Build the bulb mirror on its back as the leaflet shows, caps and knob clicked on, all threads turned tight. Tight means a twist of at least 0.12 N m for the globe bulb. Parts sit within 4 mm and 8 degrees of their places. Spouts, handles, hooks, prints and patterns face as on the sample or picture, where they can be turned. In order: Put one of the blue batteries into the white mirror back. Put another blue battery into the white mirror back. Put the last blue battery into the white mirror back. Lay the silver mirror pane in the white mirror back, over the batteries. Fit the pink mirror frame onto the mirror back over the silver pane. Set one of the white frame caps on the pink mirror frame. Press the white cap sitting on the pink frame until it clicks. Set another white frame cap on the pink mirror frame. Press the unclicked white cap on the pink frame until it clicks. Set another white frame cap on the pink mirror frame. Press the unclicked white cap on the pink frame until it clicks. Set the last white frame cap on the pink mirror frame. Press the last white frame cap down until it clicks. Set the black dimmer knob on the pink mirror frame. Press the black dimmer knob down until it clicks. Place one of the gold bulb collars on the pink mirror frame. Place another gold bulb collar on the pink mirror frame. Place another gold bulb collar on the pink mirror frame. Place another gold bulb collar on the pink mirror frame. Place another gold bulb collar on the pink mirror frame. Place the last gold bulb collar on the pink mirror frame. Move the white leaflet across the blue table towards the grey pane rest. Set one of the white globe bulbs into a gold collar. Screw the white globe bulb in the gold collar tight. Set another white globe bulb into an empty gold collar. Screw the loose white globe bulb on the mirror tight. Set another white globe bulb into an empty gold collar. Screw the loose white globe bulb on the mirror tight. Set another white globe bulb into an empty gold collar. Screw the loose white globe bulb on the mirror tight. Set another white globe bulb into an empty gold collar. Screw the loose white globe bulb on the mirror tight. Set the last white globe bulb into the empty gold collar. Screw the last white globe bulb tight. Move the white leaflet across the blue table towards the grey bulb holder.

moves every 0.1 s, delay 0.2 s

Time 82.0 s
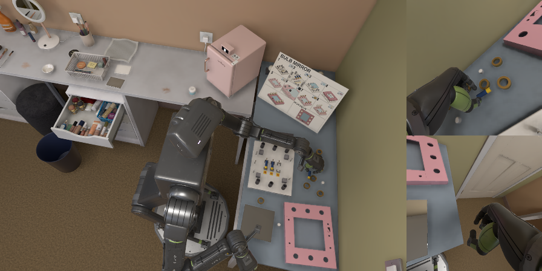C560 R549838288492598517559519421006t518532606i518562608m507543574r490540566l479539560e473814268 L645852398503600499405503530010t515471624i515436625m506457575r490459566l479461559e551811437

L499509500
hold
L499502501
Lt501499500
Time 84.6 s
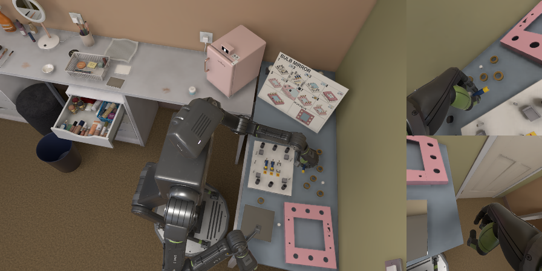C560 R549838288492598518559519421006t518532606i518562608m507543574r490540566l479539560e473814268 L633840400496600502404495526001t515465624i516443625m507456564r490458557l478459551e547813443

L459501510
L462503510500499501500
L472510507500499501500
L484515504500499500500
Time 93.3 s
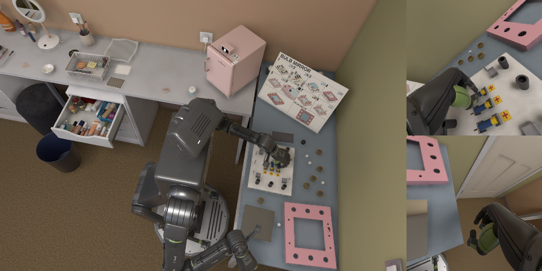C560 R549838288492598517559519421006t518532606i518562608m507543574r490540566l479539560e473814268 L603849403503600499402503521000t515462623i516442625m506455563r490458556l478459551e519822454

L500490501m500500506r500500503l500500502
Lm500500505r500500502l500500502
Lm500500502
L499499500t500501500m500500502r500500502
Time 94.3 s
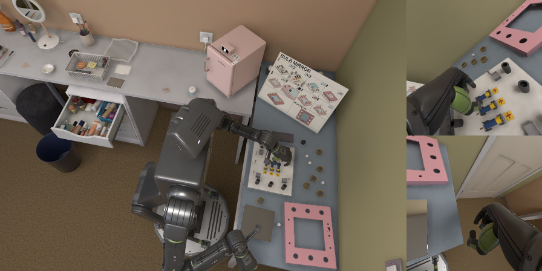C560 R549838288492598517559519421009t518530609i517565612m507543574r490540566l479539560e473814268 L603843403503600499402503521021t515478624i515428626m507456574r490459566l478460559e521821454

Rt499472503
Rt498484499i501510498
Rt498492498
hold
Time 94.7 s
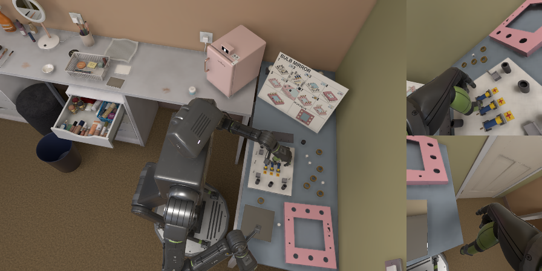C560 R549838288492598517559519421066t517493624i514604624m507543574r490540566l479539560e473814268 L603843403503600499402503521021t515478624i515428626m507456574r491460566l479461560e521821454

R500498500t499507501i500495501 L500498500t500505500i500495499
R500492501500499500500t500515502i500488501 L500493500t500509500i500491499
R500485502500498499500t500514501i500488500 L498486499i500492500
R502484505499493497500 L494482492499500500500e507498498
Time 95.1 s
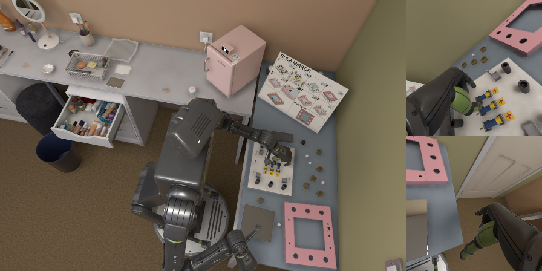C560 R549837288492598517559519421065t515492624i515599626m507543574r490540566l479539560e473814268 L603842403503600499402503521025t515481624i515426625m507456574r491460566l479461560e521821454

R505487508499488496500i500491499 L488483481497501501500e507501492
R509495513499484495500t500503498i500494500 L480491469496501502500
R512505517499483494500t500509499i500494500 L475501461496501502500
R513511519500483494500t500505500i500496500 L473506458496500501500
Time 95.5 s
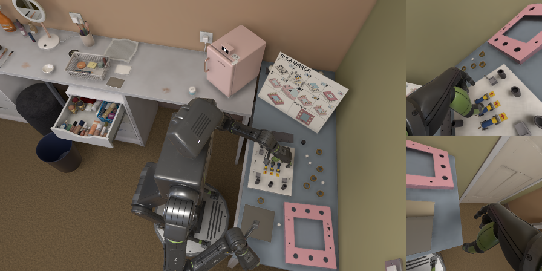C560 R551832290494599515569515430046t515504624i515586625m507543574r490540566l479539560e475812267 L600836397502600496402503522034t514487624i515419625m507456574r491460566l479461560e524820453

R514514520500483494500t500505500 L473507457497500501500
R514515520501483493500t500501500r500500499 L473507458497501502500
R514515520501483493500i500499500m500500499l500500499 L473508458496501502500e490507476
R513516520501483494500i500498500m499500500 L473508458496501502500e497503484
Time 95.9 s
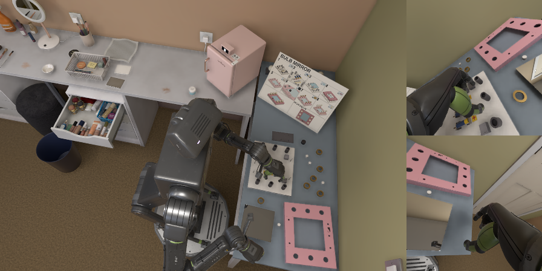C560 R557837299499599514586508450036t515511624i515581625m507543574r490540566l479539560e474812266 L588839378500600491403502522034t515487624i515419625m507456574r491460566l479461560e520825441

R512515518502485494500t500501500i499500500m500500501r500500501l501500500 L474508460496501502500e505500489
R508514512502489496500m500500501r500500501l500500501 L477508464496501502500e511499493
R503511505501494498500i500501500 L481508470497501501500e512498496
R501506502 L488509483498501501500e507498499
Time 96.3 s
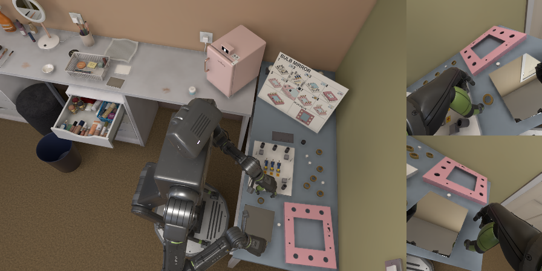C560 R563844307504599516596501472035t515512624i515580625m506543574r490540566l479539559e473812266 L577843360497599486403501523034t515487624i515419625m507456574r491460566l479461560e519827433

R500502501500499499500 L495509494
L499506500
L500502501
R500499501
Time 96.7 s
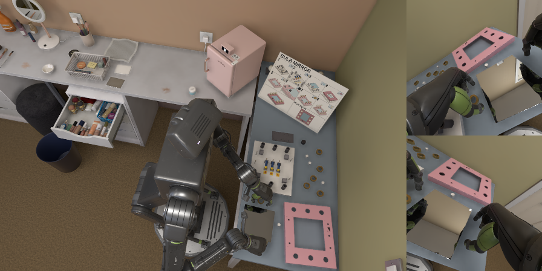C560 R563847307504599517597500476035t515512624i515581625m506543574r490540566l478539560e472811266 L573847353496599484403500524034t515487624i515419625m507456574r491460566l479461560e522826432

hold
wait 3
R500499502 L500499502
hold
hold
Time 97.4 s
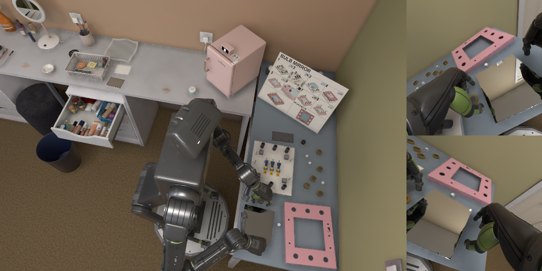C560 R563847307504598517597500476035t515512624i515581625m506543574r490540566l478539560e472811266 L573847353496599484403500524034t515487624i515419625m507456574r491460566l479461560e522827433

hold
R500504503 L501504500
R500509505 L501510500
R500511505 L501513501
R500510503 L501513501
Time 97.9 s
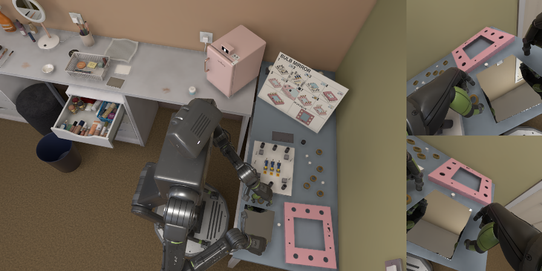C560 R563847308504598517597500476035t515512624i515581625m506543574r490540566l478539560e472812266 L574848353496599483403500524034t515487624i515419625m507456574r491460566l479461560e522827433

R500509502 L500512501
R500507503 L499510500
R500505504 L499506498499500500500
R501502504 L498501496
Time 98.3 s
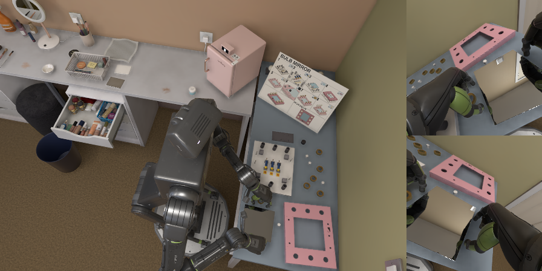C560 R564852309504598517597500476035t515512624i515581625m506543574r490540566l478539560e471813268 L574854353496599484403500524034t515487624i515419625m507456574r491460566l479461560e520827434

R501500505 L498499496
R501499505 L498499496
R501499505501500500500 L498499496t501500500
R500499506 L498498496499501500500
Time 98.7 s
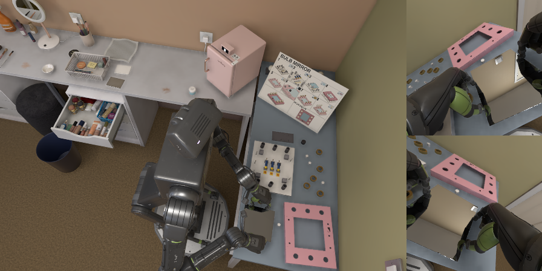C560 R564854310504599517597500476035t514512624i515581625m506543574r490540566l478539560e471814270 L574855352496598483403500524034t514487624i515419625m507456574r491460566l479461560e519827433

Lt503500501
Rt504501501 Lt504500501i502500500
hold
Rt505500501i502499501 Lt505500500i503500500
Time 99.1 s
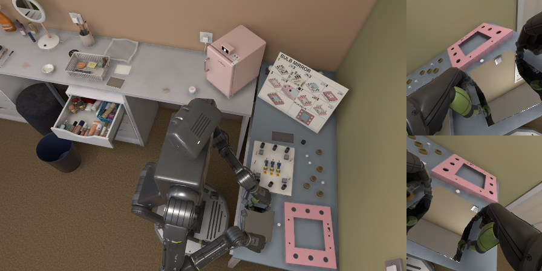C560 R564854311504598517597500476035t512513624i514581625m506543574r490540566l478539560e472815271 L574855351496598483403500524034t512487624i513419625m507456574r491460566l479461560e519827432

R500498505t506500501 Lt506500500
R499494505t506500500 L498494498
R498489505t507500500i503499500 L497488498t506501500
R498482505 L495481498
R497476506i503499500 L494476498t506501500e508499496
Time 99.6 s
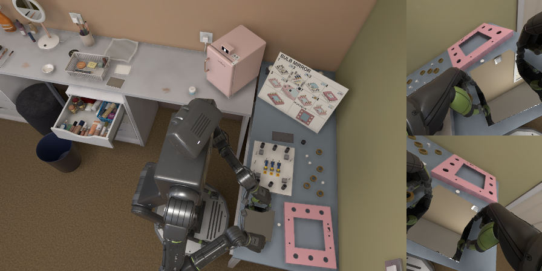C560 R564853311504599517597500476035t513513625i514581626m506543574r490540566l478539560e472815270 L573854351496598483403500524034t513487624i515419625m507456574r491460566l479461560e519827432

R498473511t507501500 L496473502t507500500e514496501
R501473518 L499473509i503501501e513496505
R507480529t507501500 L504480521e508495515
R512488539 L509489531499500501500e504494526
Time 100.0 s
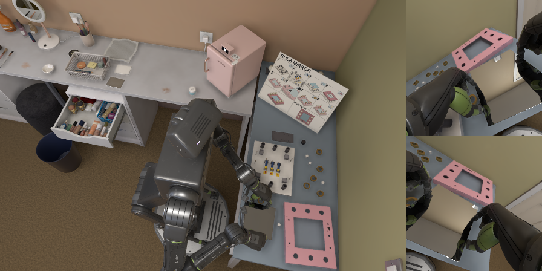C560 R563843312504599517597500475034t514513624i515581625m506543574r490540566l478539560e474814269 L572844353496598483403500524035t514487624i515419625m507456574r491460566l479461560e522826432

R516494545501498500500t508501500 L513496536t507500500
R518497547 L514498538
R518498546e533513534 L514499537499500500500t507500501i502500500
R517497546e531510534 L514499537
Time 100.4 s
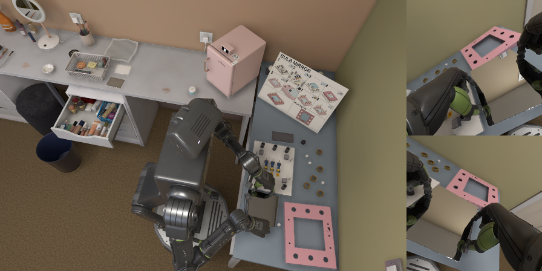C560 R568840327504599517597500476034t514513624i515581625m506543574r490540566l478539560e484821279 L577841367496598483403500523035t514487624i515419626m507456574r491460566l479461560e524824443

R517497546501499499500t508500500i502498500e529508535 L513499537t507500501
R517498546e528504533 L513498536
R517498546e533498525 L514499537500500500500t508500500
R516498546501498499500t509501500e533496525 L514499536
